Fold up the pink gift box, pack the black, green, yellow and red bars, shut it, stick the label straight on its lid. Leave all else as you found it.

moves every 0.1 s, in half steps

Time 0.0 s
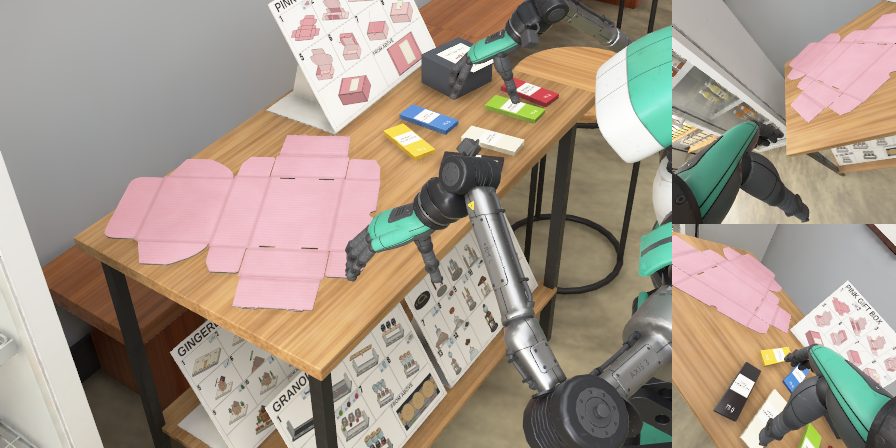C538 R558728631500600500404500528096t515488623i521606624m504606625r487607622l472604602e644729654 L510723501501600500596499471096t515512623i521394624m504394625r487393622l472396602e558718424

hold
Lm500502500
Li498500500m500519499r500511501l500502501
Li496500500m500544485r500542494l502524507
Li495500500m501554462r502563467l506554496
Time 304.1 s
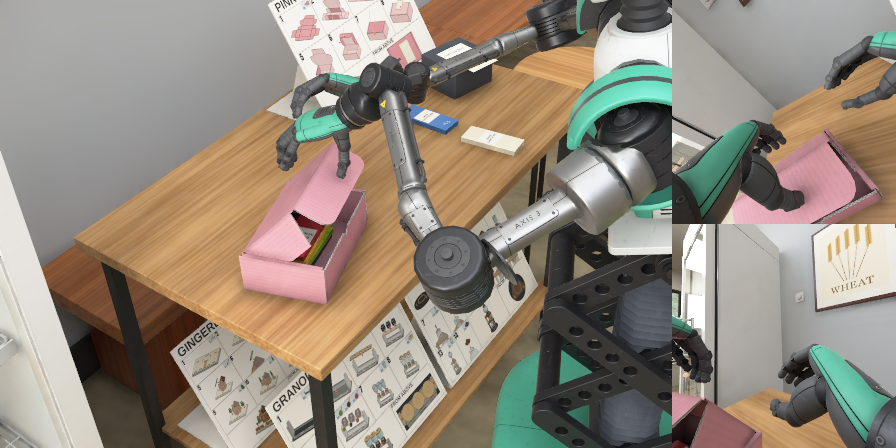C538 R475721603435547440429435527032t514524624i521570625m504570625r487571622l473573609e596710667 L480718565487599505593514466073t515497624i521409625m504409625r488409622l473408608e527701475

R463502479526474500500
R464504475526474500500
R467508468526474500500
R467510465526474500500
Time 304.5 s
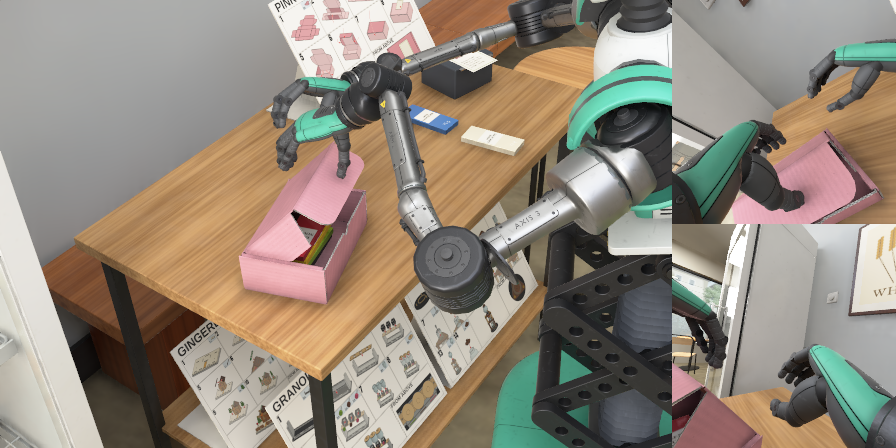C538 R467723598447558438427432499032t514524624i521570625m504570625r487571622l473573609e585706665 L480718565487599505593513466073t515497624i521409625m504409625r488409622l473408608e527701475

R466510463525474503500
R467510462524474501500e448496467 Lt501495500
R467510462526474500500e447492466
R467510462526474500500
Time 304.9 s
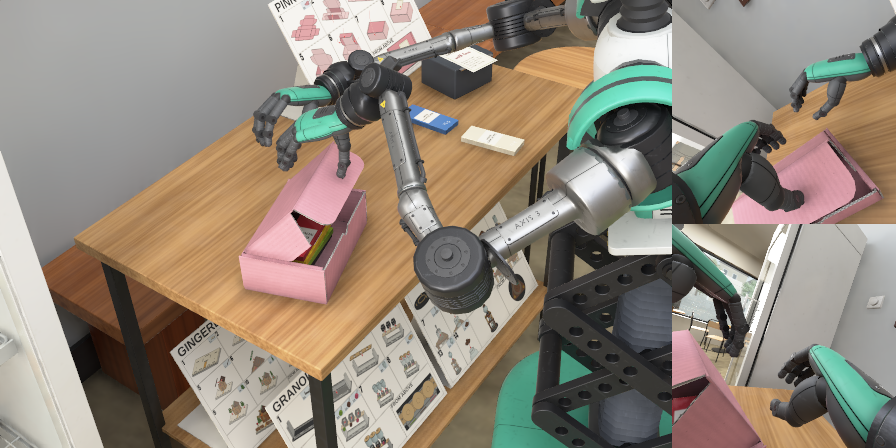C538 R461725589459569440430434472032t514524624i521570625m504570625r487571622l473573609e574705658 L480719565487599505593513466072t515497624i521409625m504409625r488409622l473408608e527701475

R467510462526474500500
R467508462525476503500
R467510462525476503500 Lt500496500
R467512462526474500500
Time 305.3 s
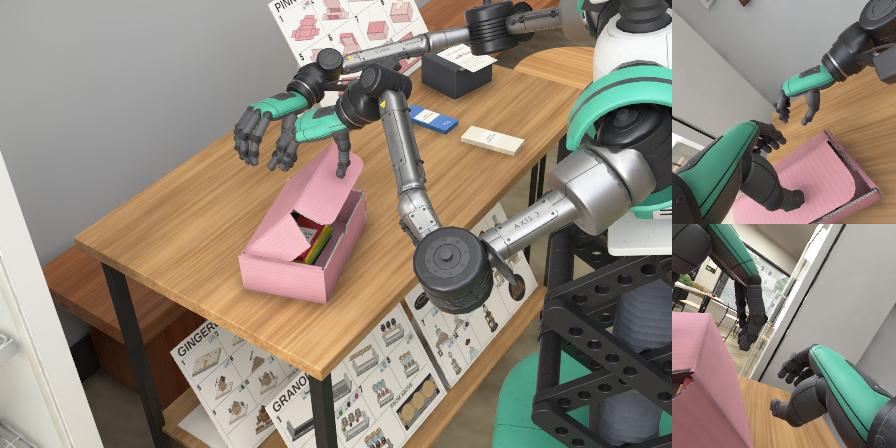C538 R454728582469579447439441447032t514524624i521570625m504570625r487571622l473573609e561701647 L480719565487599505593514466072t515496624i521409625m504409625r488409622l473408608e527702475

R467510462526474500500 Lt500497501
R469510461524476501500
R473508466521478501500
R475508472518482501500
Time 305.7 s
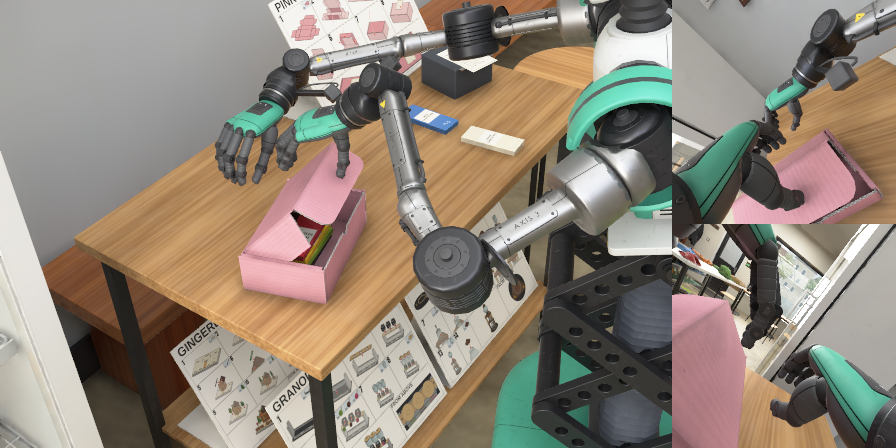C538 R448731574478587457451452427032t514524624i521570625m504570625r487571622l473573609e550694630 L480718565487599505593514466072t515497625i521409625m504409625r488409622l473408608e527701475

R478508476518484501500
R489506486
R496500495506498501500
Lt500497500
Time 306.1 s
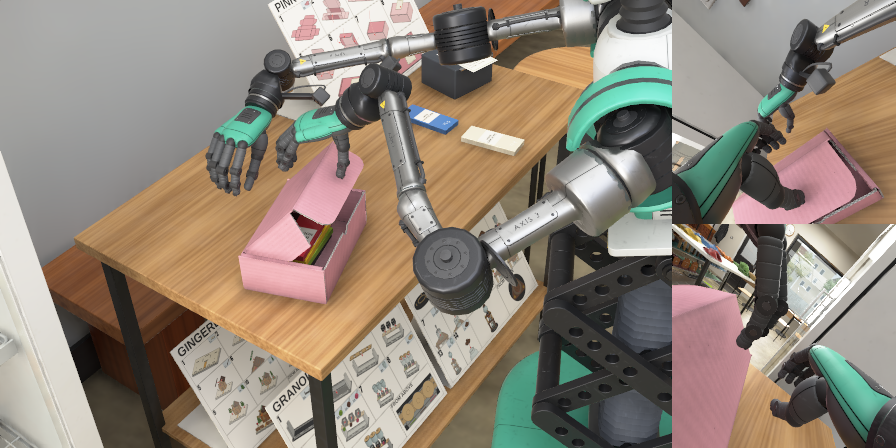C538 R446732570480591463457458420032t514524624i521570625m504570625r487571622l473573609e545688615 L480718565487599505593514466072t516497625i521409625m504409625r488409622l473408608e527701475

R498500504500500500500
R498502501
hold
R500502500 Lt500498500
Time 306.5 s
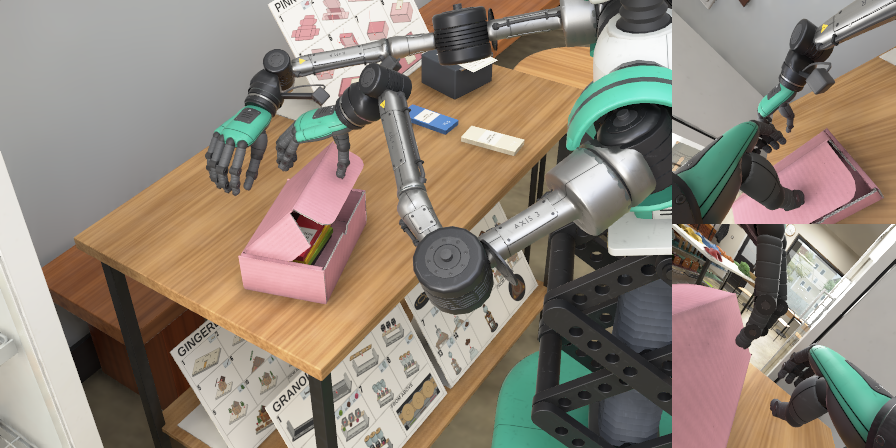C538 R446732570480591463458458420032t514524624i521570625m504570625r487571622l473573609e545687614 L480718565487599505593514466072t515497625i521409625m504409625r488409622l473408608e527702475

R506526501
R514556499
R519568495
R521558494
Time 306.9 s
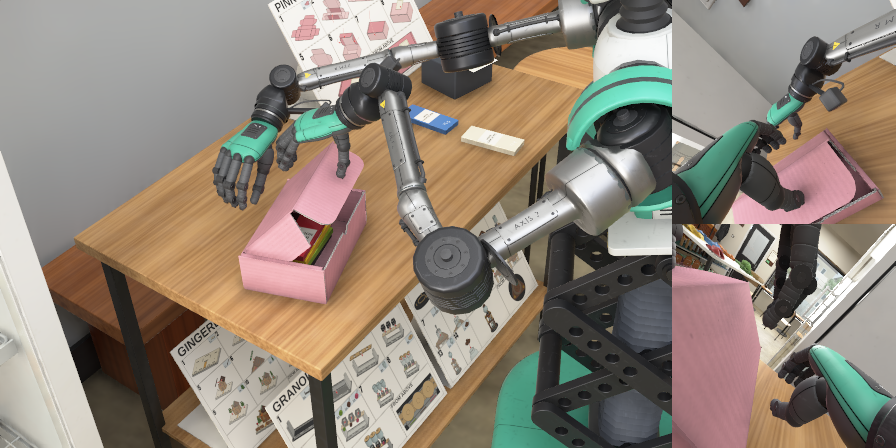C538 R448741570480591463457458420032t514524624i521570625m504570625r487571622l473573609e546693617 L480718565487599505593514466073t515497624i521409625m504409625r488409622l473408608e527702475

R521540494
R521522494
R516508495
hold
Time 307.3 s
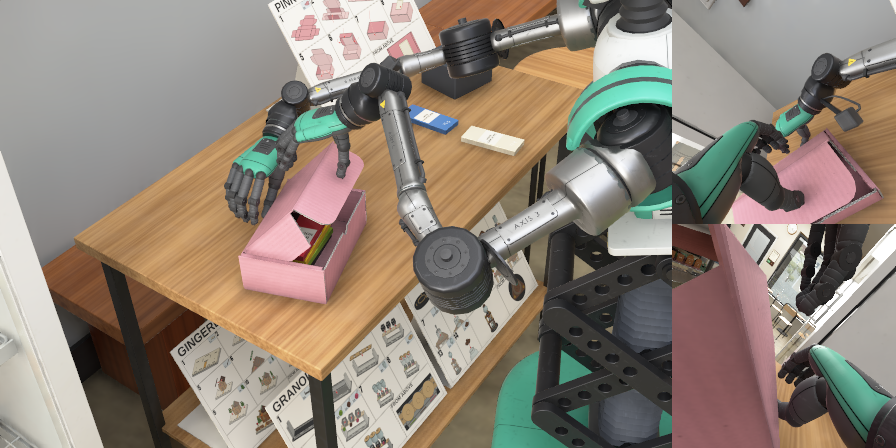C538 R452747569480591463457458420032t514524624i521570625m504570625r487571622l473573609e550699624 L480718565487599505593514466073t515497624i521409625m504409625r488409622l473408608e527702475

Rt501500500 Lt500497500
hold
Rt502500500 Lt500496500i500503500m500502500r500501500l500501500
L498504501498498497500t500495500m500501500r500503500
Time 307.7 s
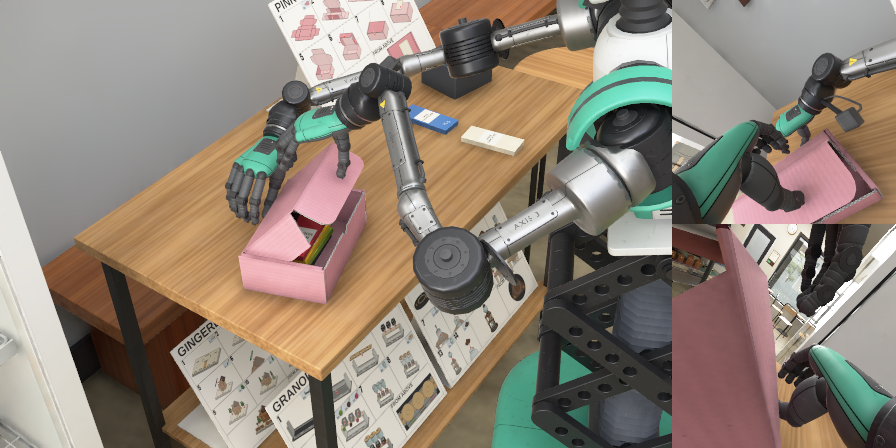C538 R453747569480591463458458420031t514524624i521570625m504570625r487571622l473573609e550699624 L480718565487599505593514466072t515497624i521410625m504410625r488409622l473409609e527702475

Rt503499500 L498508501497496493500t500489501i500506501m500503500r500505500l500503501
L498510501498498494500t501478499i500511500m500506499l499500500
L498510501t502472497i500513499m500508499r500505500l499502499
R502500499500502500500 L500512500t503469495i500514498m500509499
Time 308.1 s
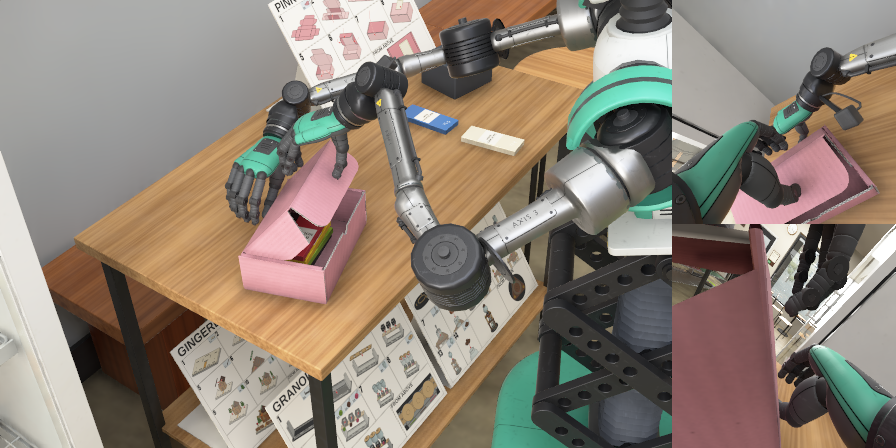C538 R453747569480591463458458420031t514524624i521570625m504570625r487571622l473573609e550699624 L480720565491600503594509467049t514484624i521422625m504416625r488414622l473414610e527702477

L500514500t501504500i500498500m500501500r499501500l500497499
Rt503499501 L500516500501500504500t500509501i500496501m500502501r499505500l500503500
Rt504499501 L502520499501500507500t500510501i500497501m500502501r500506500l500506500
L506520498504500512500t501504501i500501500
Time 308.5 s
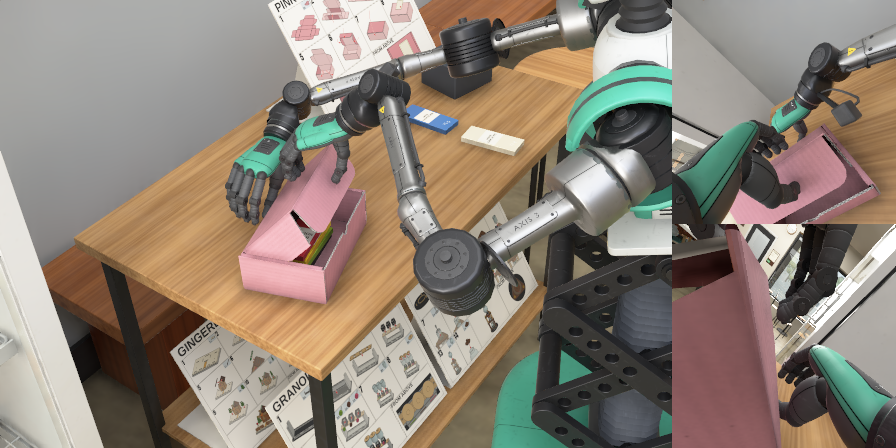C538 R453747569480591463457458420031t514524624i521570625m504570625r487571622l473573609e550699625 L480722565489599503594511468050t515485624i521421625m504420625r487418622l473416610e528703476

L507520497505500516500t500502501r500502500l500499500
Rt504499500 L507522497507500522500t501497500i500501500r500505500l500503500
L507524497509500524500t501489500i500503500m500501500l500506500
L509526495510500528500t501488499e526516469
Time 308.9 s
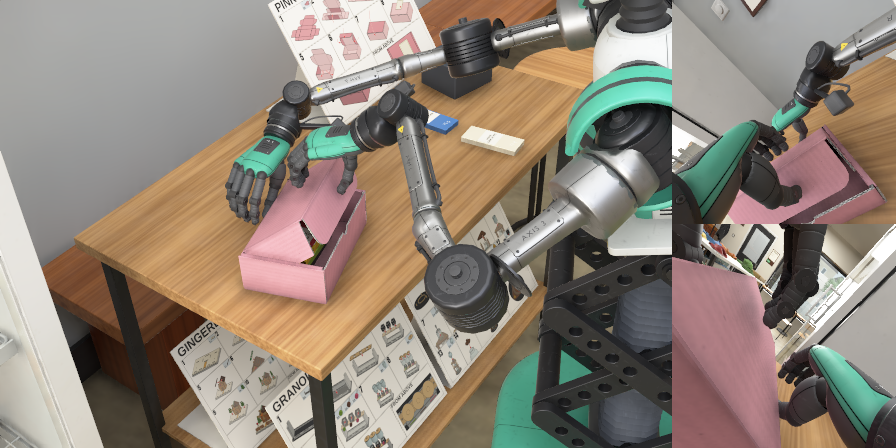C538 R453747569480591463457458420031t514524625i521570625m504570625r487571622l473573609e550699625 L482727565475596508591526469051t515489624i521423625m504422625r488425622l472422609e532707471

L509526495511500532500l500502500e529516469
Rt505499500 L512532496511500532500
L513536494511500532500t500496500
L515538496511500532500
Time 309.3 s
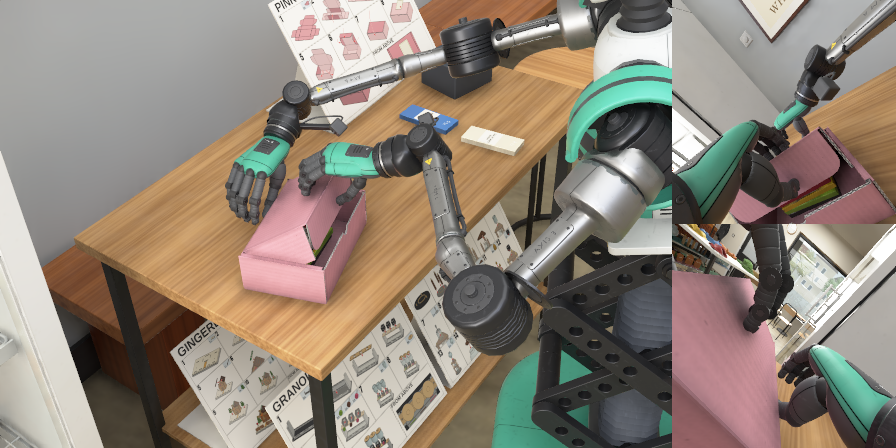C538 R453747569480591463457458420031t515524624i521570625m504570625r487571622l473573609e550698624 L484732564454587516583549472043t515482624i521425625m504423625r488426622l472424609e539711464

L515540496509500531500
Rt505498500 L510530497507502522500
L504514499t500495500i500504500m500504500r500502500l500502500
Lr500502499l500504500
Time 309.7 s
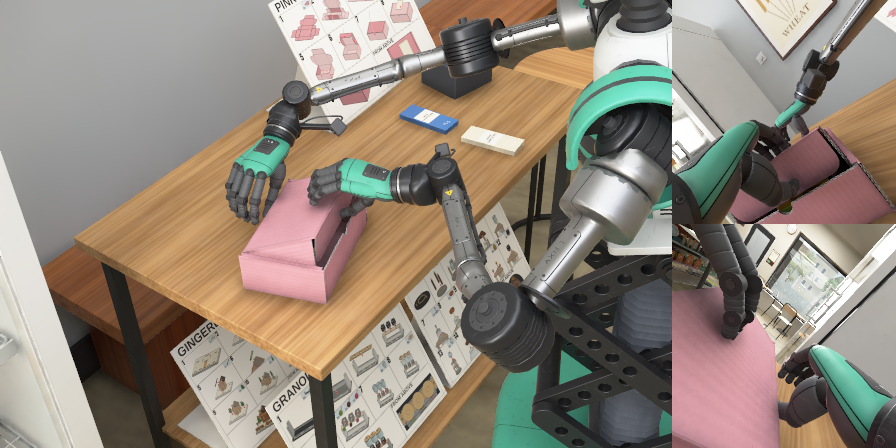C538 R453747569480591463457458420032t515523624i521570625m504570625r487571622l473573609e550698624 L486737563441578520574562474042t515481624i521425625m504424625r488426622l472425609e544715462

Ll500503500
Lt501495499
hold
Rt503499501 L500504500497500490500
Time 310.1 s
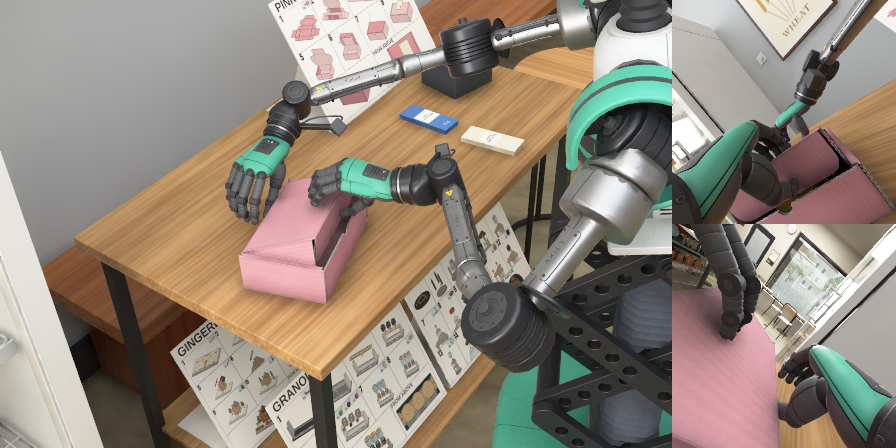C538 R453747569480591463457458420032t516523624i521570625m504570625r487571622l473573609e550698624 L486737563441578520574562474040t515481624i521426625m504425626r488427621l472428609e544715462

L500506500491500476500
L503508500488500469500r500500501
Rt503500500 L504508499489500468500e477484513
Rt503501500 L504508499488500466500r500501500e477482513
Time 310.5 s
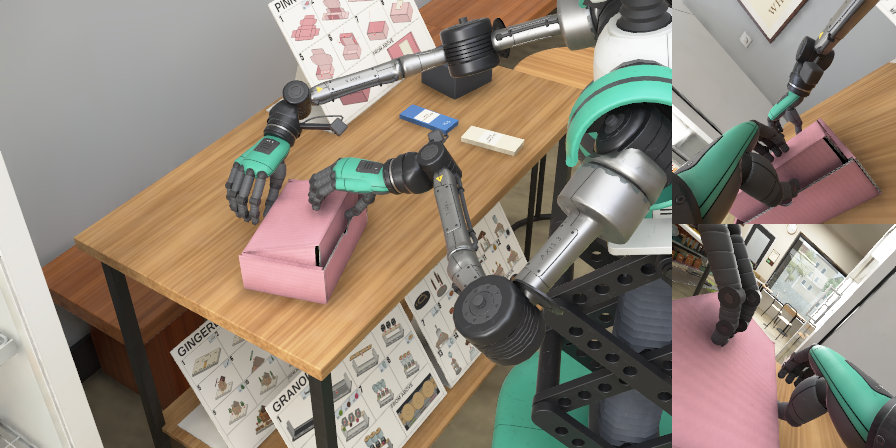C538 R453747569480591463457458420033t516523625i521570625m504570625r487571622l473573609e550699624 L487738563457589515584545471042t515482624i521426625m504424626r488427622l472428609e540713463

L504508499488500466500e477486516
L506508498488500466500m500503499e479488519
Rt502501500 L509510498489500468500i500502500e481492518
L510512497t500499500i500501500m500501500e493496508
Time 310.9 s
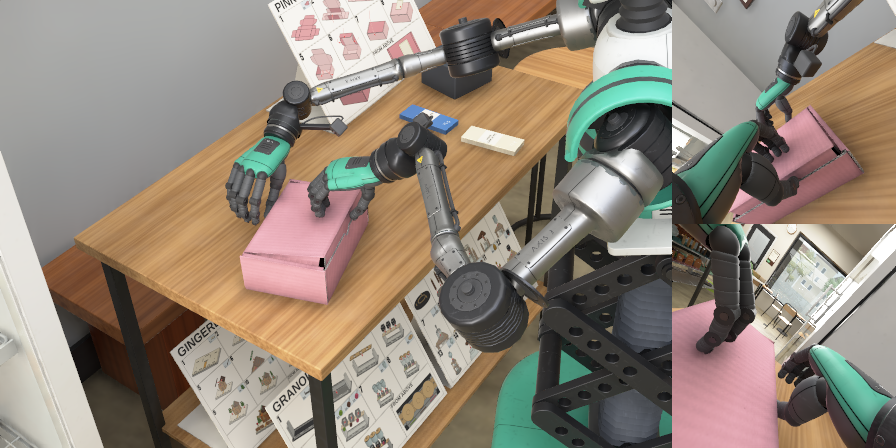C538 R453747569480591463457458420032t517523625i521570625m504570625r487571622l473573609e550699625 L489740562480598507592521468038t516478623i521426626m504424625r488428621l472428609e536710467

Rt501501500 L513518494498500497500t500503501i500501500m500499501
Rt500501500 L515522493502500506500t500505501i500499500m500498501r500499500l500499500
L515524496503500510500t500505500i500498500m500498500r500498500l500498500
L510518497t500504500i500497500m500499500r500497500l500497500
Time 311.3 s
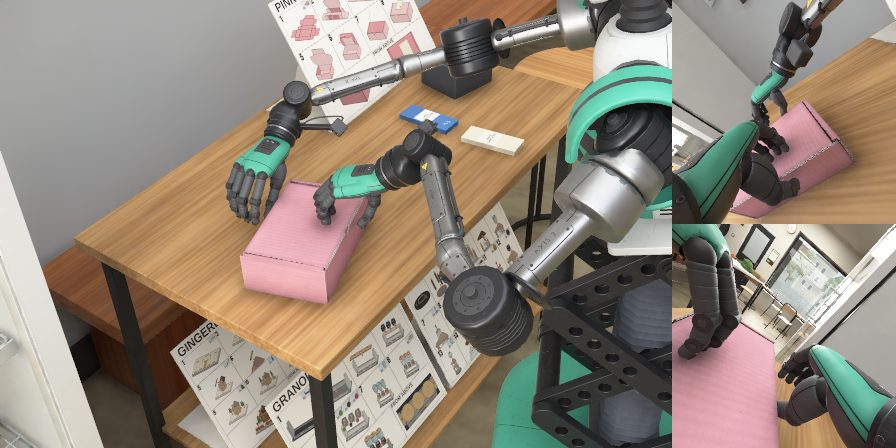C538 R453747569480591463457458420032t516524625i521570625m504570625r487571622l473573609e550699625 L492744561478597507592523468044t516482624i521424626m504420626r488427621l472427609e538711465

Rt500501499
hold
Rt500500499
R498498501 L500504500
R493474503t499499500 L500492500
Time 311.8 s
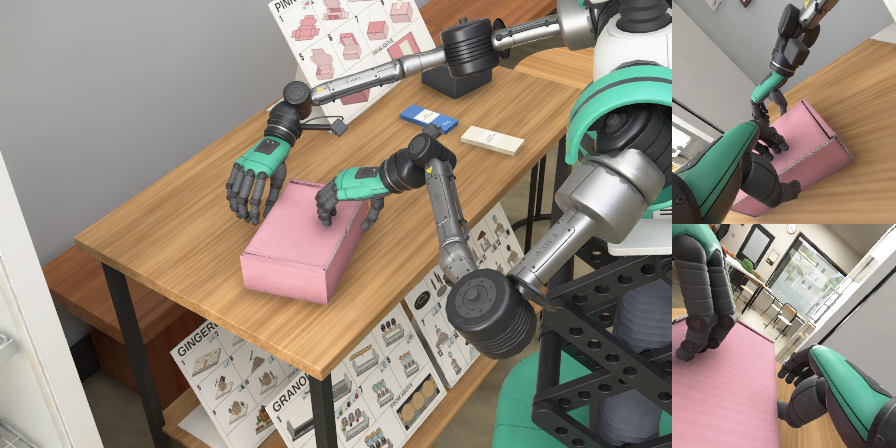C538 R453747569480591463457458420031t516524624i521570625m504570625r487571622l473573609e550699625 L492744561477597507592525468048t516484624i521423626m504419626r488425621l472425609e539712465

R487442506 L500476500m500503500
R491422505 L500462500i500499500m500502499r500498500l500498500
R500420503t500500501 L500458500r500496500l500495500
R512422498 L500458500
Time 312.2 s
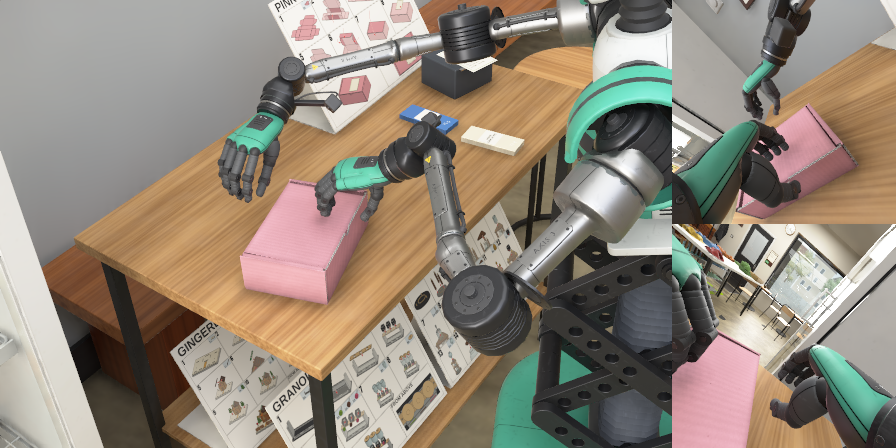C538 R451733569480591463457458420032t515524624i521570625m504570625r487571622l473573609e549693628 L492738561477597507592524468048t516485624i521422626m504422625r488423621l472422609e537710465

R522426493 L500460500t499500500
R521452494 L500472500
R510482497
R502498499
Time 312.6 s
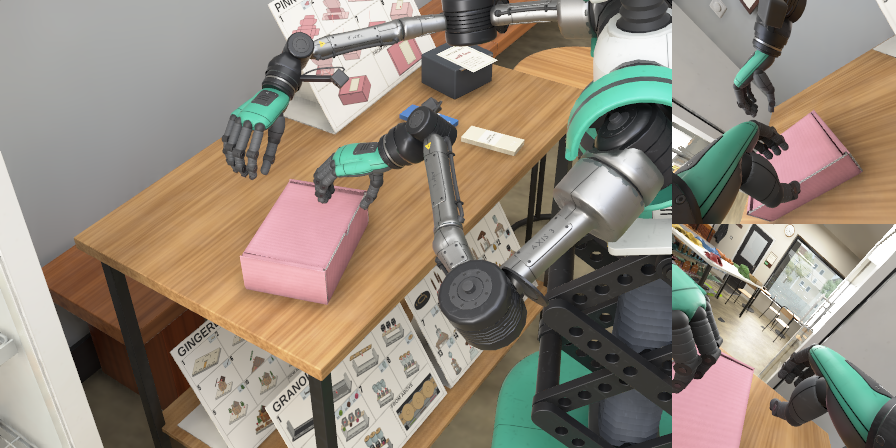C538 R454722568480591463457458420032t515524625i521570625m504570625r487571622l473573609e550689635 L492733561477597507592524468048t515485624i521422626m504421625r488421621l472420609e536709466

hold
hold
hold
B499502498
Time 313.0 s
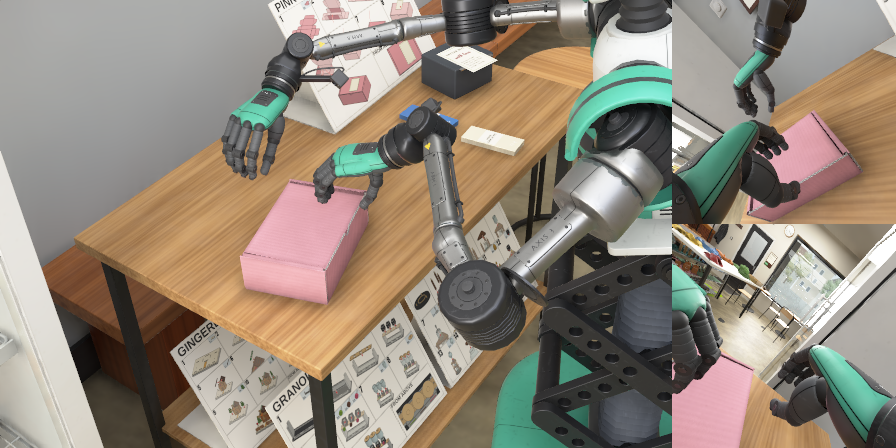C538 R454722568480591463457458420032t515524625i521570625m504570625r487571622l473573609e550689635 L492733561477597507592524468048t515485624i521422626m504421625r488421621l472420609e536709466

B495508492
B490518482
B485528472
B481536465
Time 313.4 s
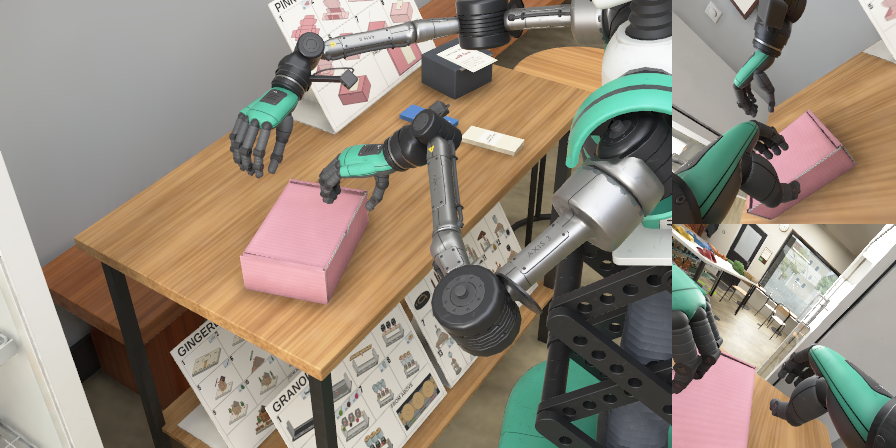C538 R458723569478591464452458423032t515524625i521570625m504570625r487571622l473573609e557689631 L496733560478597508590524463048t515485624i521422626m504421625r488421621l472420609e534709462

B478540461
B477541459
B479538461
B482532467
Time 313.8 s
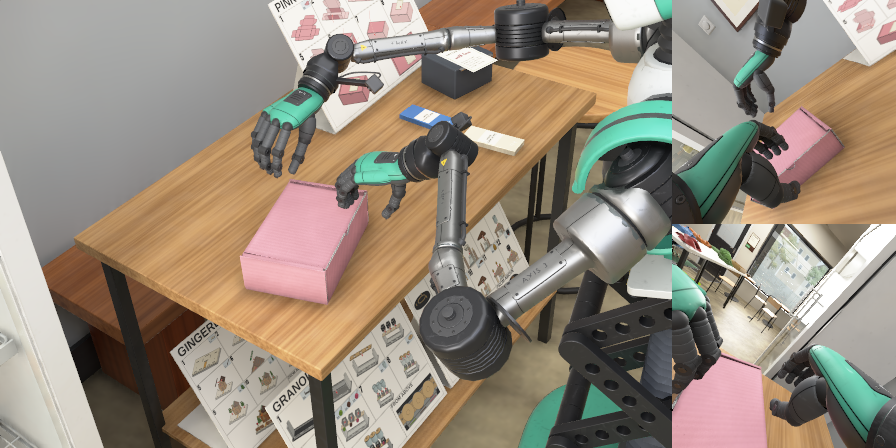C538 R467722568474591467443458429032t515524625i521570625m504570625r487571622l473573609e571689618 L503732554479597511585524453048t515485624i521422626m504421625r488421621l472420609e529709454

B487524475
B492515485
hold
hold
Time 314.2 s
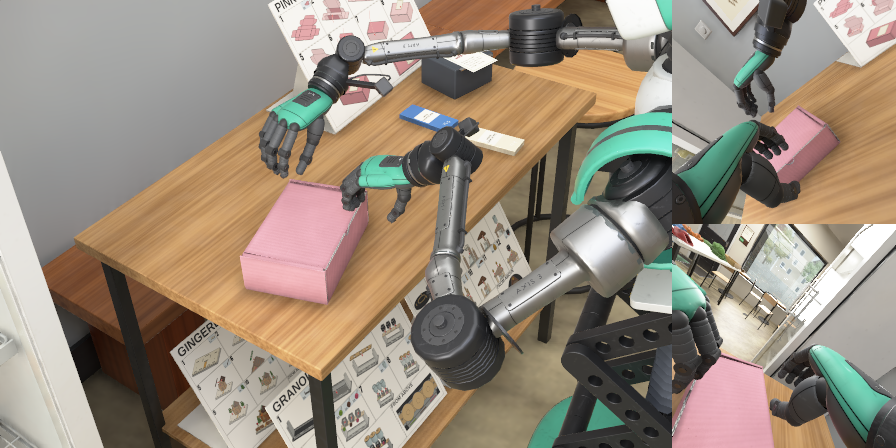C538 R469722568473591468441458431032t515524625i521570625m504570625r487571622l473573609e577689613 L504733553479597512583524449048t515485624i521422626m504421625r488421621l472420609e526709451

hold
hold
hold
R527512527501508502500
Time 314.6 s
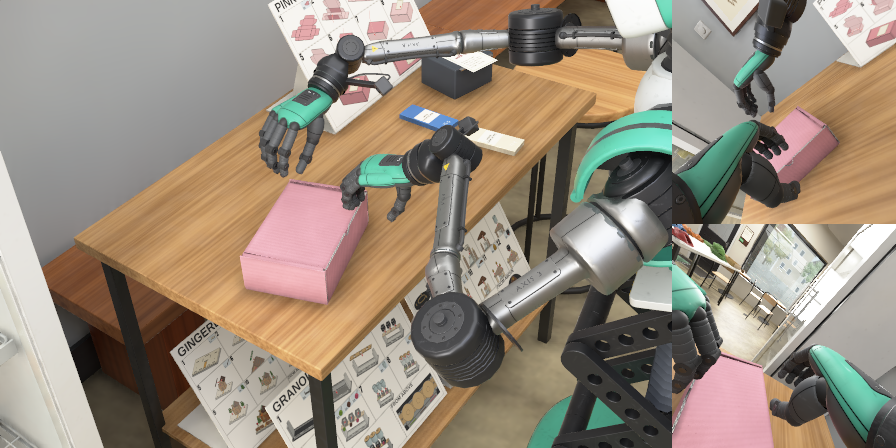C538 R469723569472591468440458432031t515524625i521570625m504570625r487571622l473573609e577689613 L504733553479597512583524449048t515485624i521422626m504421625r488421621l472420609e526709451

R556526560501516504500
R572534578499520506500
R570532575498520504500
R567532572498520504500
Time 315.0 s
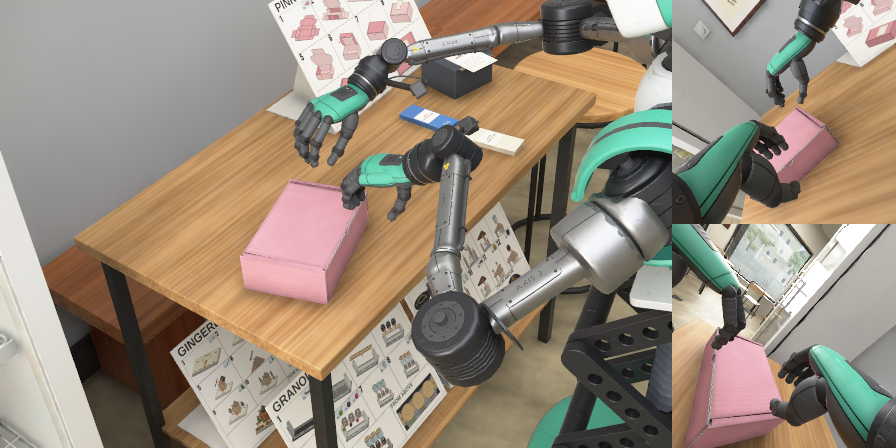C538 R483730585464590473432456441031t515524625i521570625m504570625r487571622l473573609e594692629 L504733553479597512583524449048t515485624i521422626m504421625r488421621l472420609e526709451

R565532571499520506500
R563532572499522506500
R563530575501526504500
R563528575501526504500
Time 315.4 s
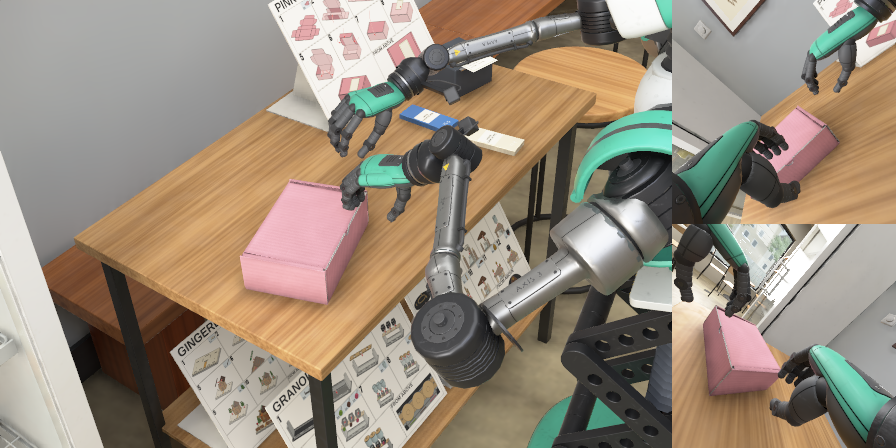C538 R495736599457588479426453452031t515524625i521570625m504570625r487571622l473573609e614693639 L504733553479597512583524449048t515485624i521422626m504421625r488421621l472420609e526709451

R563526575501528507500
R563526575501530507500
R560522572501528507500
R544516555499522506500
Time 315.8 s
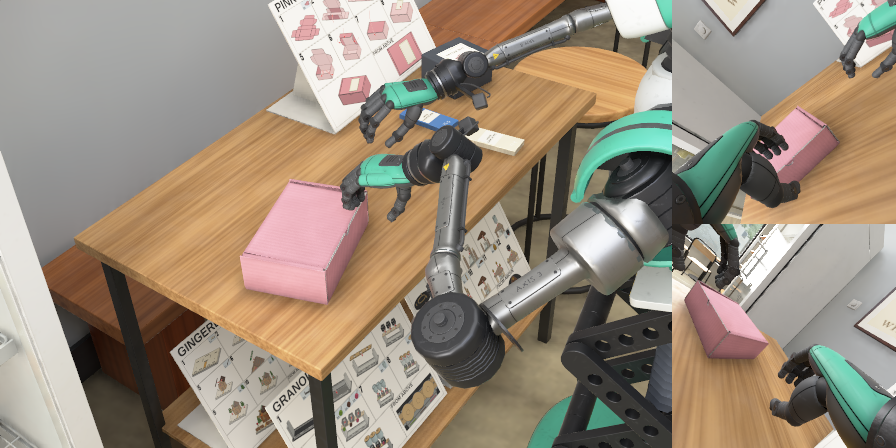C538 R509741617449585491420448471031t515524625i521570625m504570625r487571622l473573609e631689643 L504733553479597512583524449048t515485624i521422626m504421625r488421621l472420609e526709451

R525508531500514503500e519466508
R519504523500510503500e502446509
R520504525500510503500e505452506
R521506529501512502500
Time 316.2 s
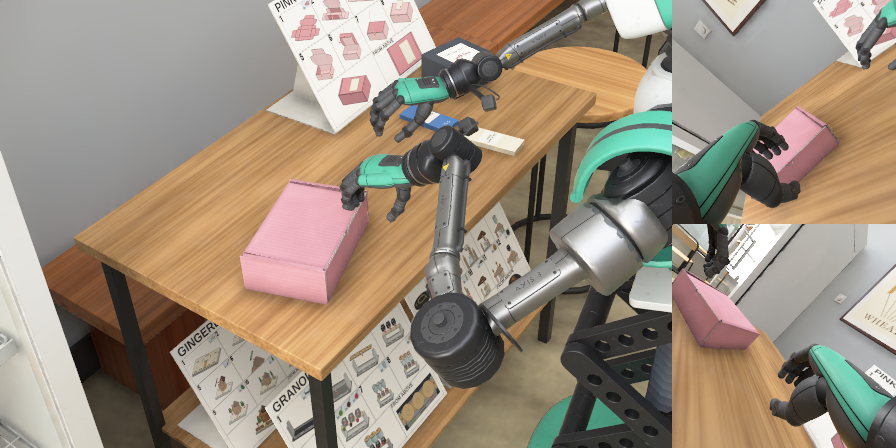C538 R513742623446584495419446478031t515524625i521570625m504570625r487571622l473573609e634680644 L504733553479597512583524449048t515485624i521422626m504421625r488421621l472420609e526709451

R524508527500512500500
R537506542500518503500
R552508561499528506500
R561506569499534508500
